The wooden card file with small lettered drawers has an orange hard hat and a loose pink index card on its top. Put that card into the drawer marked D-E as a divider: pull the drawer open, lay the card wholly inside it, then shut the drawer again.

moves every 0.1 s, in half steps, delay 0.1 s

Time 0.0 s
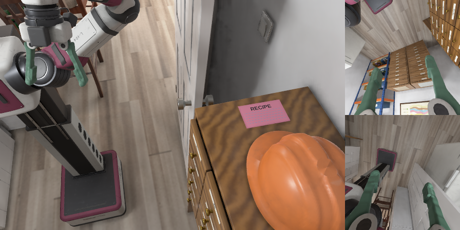C556 R293631307500600500402500479100e254579352 L431606344494590456600507501100e464596402

hold
R500494500 L500494500e500494500
R500480500e500480500 L500480500e500480500
R500466500e500466500 L500466500e501466498
R500462500e498460499 L499462502e501462498
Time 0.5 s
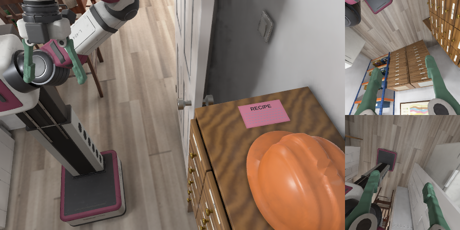C556 R293628307500600500402500479100e254577352 L431603344494590456600507501100e463594403

R500468500e498468499 L499468502e501468498
R500484500e498482499 L500482500e501482498
R500496500 Le500496500
hold
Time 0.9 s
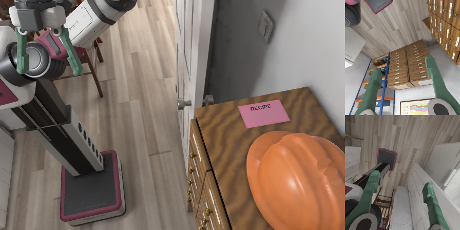C556 R293623308500600500402500479100e254570352 L431598344494590456600507500100e464588402

hold
L500500500
L500500500500500500460
L504506498501502498460
L507514493503504495460
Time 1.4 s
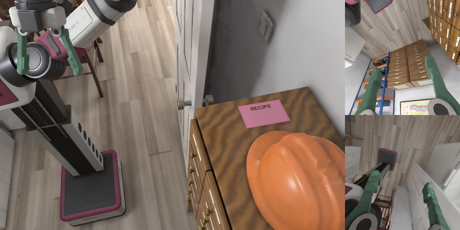C556 R293623307500600500402500479100e254571352 L431598344494590456600507500100e464588402

L516530486508510491500
L525544478513514487500
L534558472515518483460
L540566470516520482460
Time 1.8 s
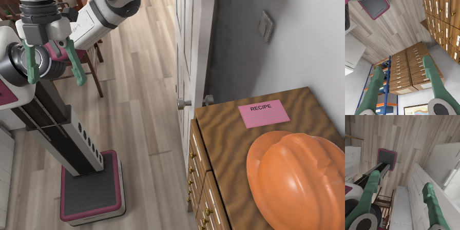C556 R293623308500600500402500479100e254571352 L434604341497592462600500494086e466590399

L543570472517522480460
L544574475517522480467
L544574478514522481500e527548460
L546572479513522480500e525550464
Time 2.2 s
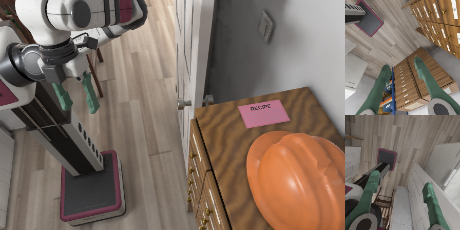C556 R293623307500600500402500479100e254571352 L444620335505596474597488477051e470595392

L546572479513522480500e513534482
L546572483513522482500e498500511
L546572486512522481500e485470528
L549576490512524481500e489482517
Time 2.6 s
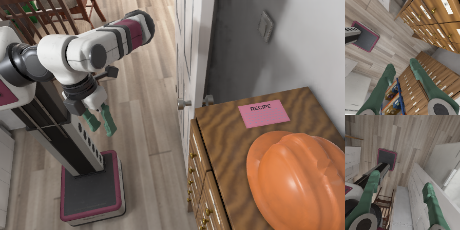C556 R294623307500600500402500479100e254570352 L454636330515597483589479459036e473602388

L551580494512526481500e507524500
L555582491510526480500
L557584491509526482500
L558586494511526483500
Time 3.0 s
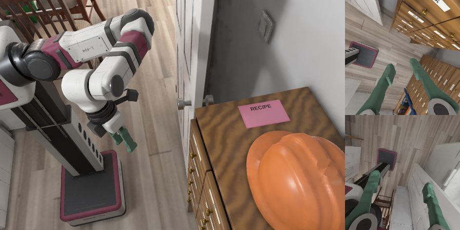C556 R293623308500600500402500479100e254571352 L465654329526596487575471441036e474606390

L555584499510526480500
L553582502507526481500
L551580505507528481500
L552580507507528481500
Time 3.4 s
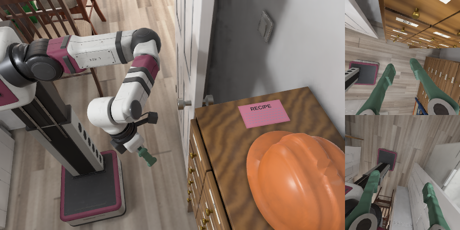C556 R294623307500600500402500479100e254571352 L477673328536592488558468425036e476619391

L554582508507526481500
L554582508507526481500
L550576507506526483500
L542564507505522484500
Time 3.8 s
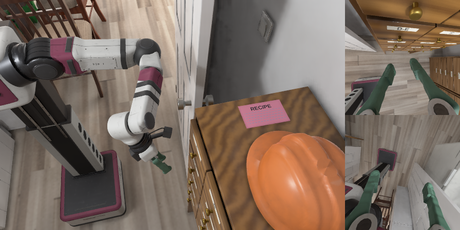C556 R293623307500600500402500479100e254571352 L489691329546587485536466413036e475633395

L531548507503516488500
L518532504501510491500
L511516502500506496500
L504506500
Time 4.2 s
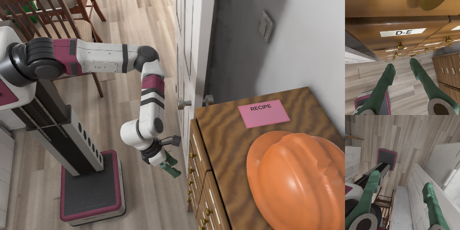C556 R294623307500600500402500479100e254571352 L496702331551584482523466409036e473642399

hold
hold
hold
L507504500
L517510499
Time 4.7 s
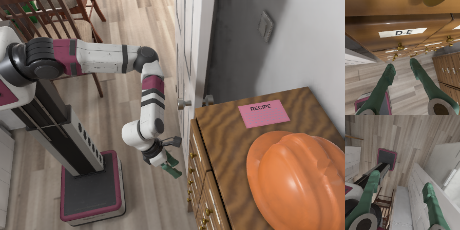C556 R293623307500600500402500479100e254571352 L497704331552583481521466408036e473642399

L530518497500502500500
L538522495
L537522497
L529518499498500499493
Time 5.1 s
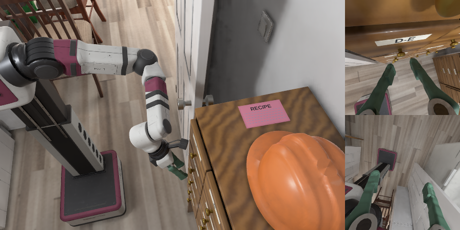C556 R293623307500600500402500479100e254571352 L503707330552583481520466408036e472645399

L521514501
L514510500
L507504500
hold
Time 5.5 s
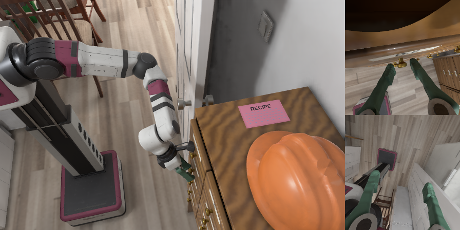C556 R293623307500600500402500479100e254571352 L508711330552583480520466408034e471648398

hold
L500500500500500500471
hold
hold
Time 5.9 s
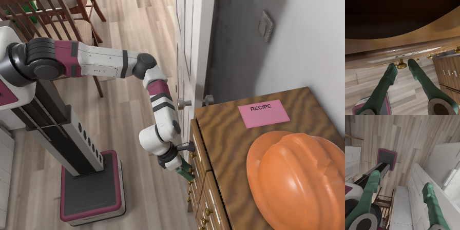C556 R293623307500600500402500479100e254571352 L508711330552583480520466408025e471648398

hold
hold
hold
hold
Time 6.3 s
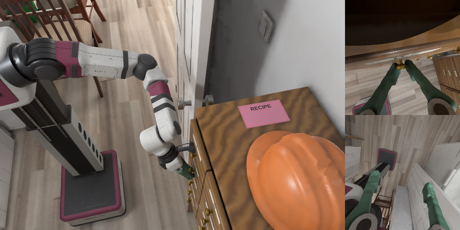C556 R294623307500600500402500479100e254571352 L509711330552583480520466408013e471648398

hold
hold
hold
L490496501
L479496499
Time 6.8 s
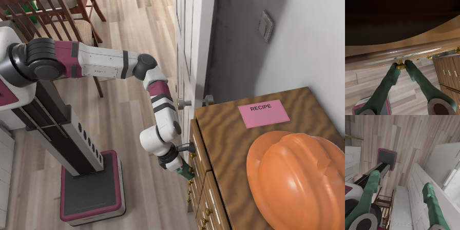C556 R294623307500600500402500479100e254571352 L509711329552583480520466408013e471648398

L461496495501500503500
L446496492500502504500
L429496489499502506500
L420496486497504508500
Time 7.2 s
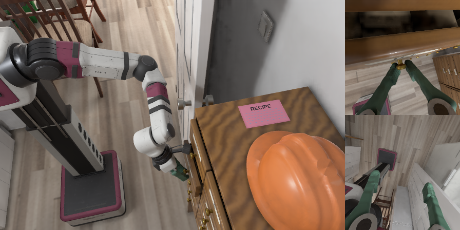C556 R294623307500600500402500479100e254570352 L502711328551584480520466408013e471650398

L415496485497504508500
L415496485497504508500
L415496485499502506500
L415496485499502506500
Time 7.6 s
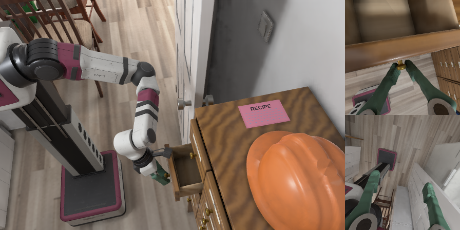C556 R294623307500600500402500479100e254570352 L485711324546586478520466408013e468656396

L415496485499504509500
L417496486499504509500
L425496489499502506500
L439496493497502505500
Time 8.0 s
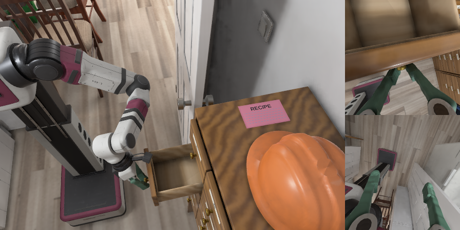C556 R294623307500600500402500479100e254570352 L468711321541588477520466408012e462668391

L457496494498502503500
L472496499
L485496502
hold
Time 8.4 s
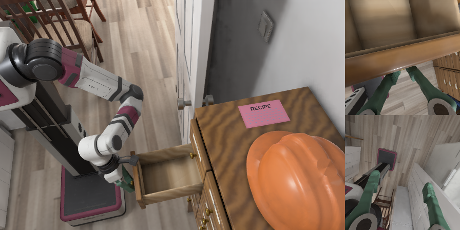C556 R294623307500600500402500479100e254570352 L458711319539589476520466408012e456675388

hold
hold
L497496505499500502513
hold
L499496506500500500500
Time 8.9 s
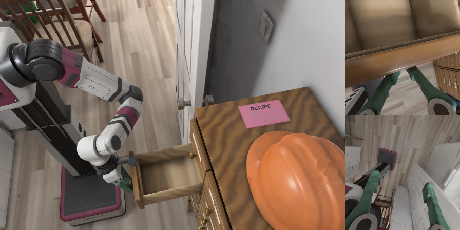C556 R294623307500600500402500479100e254571352 L458711318539589475520466408012e456675388

hold
hold
hold
hold
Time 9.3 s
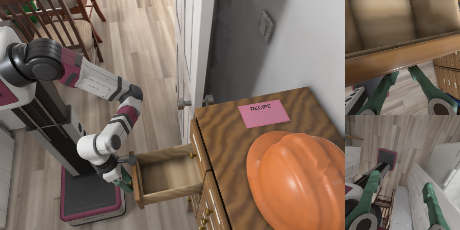C556 R293623307500600500402500479100e254571352 L457710319539589475520466408024e457674388

hold
L499496497500500500511
L494488499499502502500
L485472502499506506500
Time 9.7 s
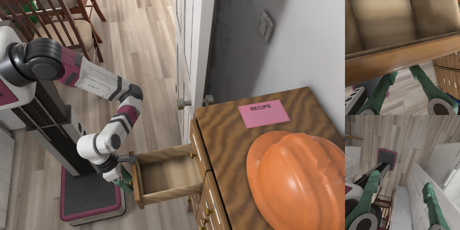C556 R293623307500600500402500479100e254571352 L457710319539589475520466408030e457674388

L474454505497508508500
L470436507499510509500
L472420504499512509500
L488412500502512508500
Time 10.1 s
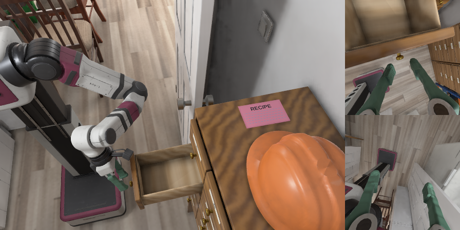C556 R293623308500600500402500479100e254571352 L452701320533590472516465408036e463667386

L513408498505510503500
L537408497508504498500
L558416498512500496500
L572424502513498494484
